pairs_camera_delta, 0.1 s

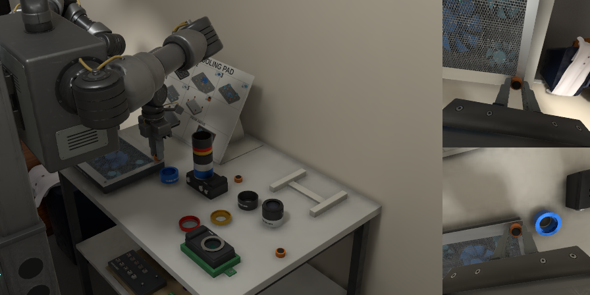R -200 19 1714, 2 87 50, 67 36 -65, 23. L -370 -79 1897, 2 86 50, -57 -40 72, 23. Base. Camera 929, -3 -87 -50

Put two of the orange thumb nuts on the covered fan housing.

R: position x=+0 y=+1 z=+1 rotation rx=+0.1 ry=+5.2 rz=+3.0 grip=-23 | L: position x=+0 y=+1 z=+0 rotation rx=+0.2 ry=+5.2 rz=+3.0 grip=-23 | base forward=+0 left=+0 turn_left=+0.0
